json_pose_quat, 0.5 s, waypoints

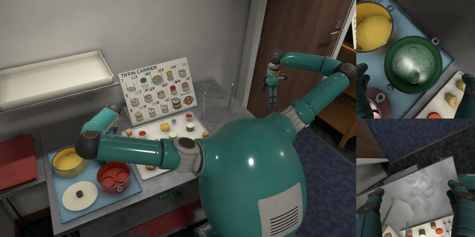R 368 -396 980, -1 1 -100, -94 34 1, 126, tips 0 -75 146, 12 74 147, -12 74 147. L 509 458 892, 30 27 -92, 69 -73 1, 126, tips 0 96 130, 12 -95 133, -12 -95 133. Base. Camera -516 522 1844, 69 -31 -65, -42 -91 -1
{"right": {"position": [0.368, -0.396, 0.980], "rotation": [0.000, -0.575, 0.818, 0.006], "gripper": 0.126, "thumb": [0.000, -0.075, 0.146], "index": [0.012, 0.074, 0.147], "middle": [-0.012, 0.074, 0.147]}, "left": {"position": [0.509, 0.458, 0.892], "rotation": [0.073, -0.909, -0.363, -0.192], "gripper": 0.126, "thumb": [0.000, 0.096, 0.130], "index": [0.012, -0.095, 0.133], "middle": [-0.012, -0.095, 0.133]}, "base": [0.000, 0.000, 0.000]}

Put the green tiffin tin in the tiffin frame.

{"right": {"position": [0.368, -0.396, 0.979]}, "left": {"position": [0.520, 0.475, 0.865], "rotation": [0.074, -0.907, -0.367, -0.192], "thumb": [0.000, 0.094, 0.132], "index": [0.012, -0.091, 0.135], "middle": [-0.012, -0.091, 0.135]}}
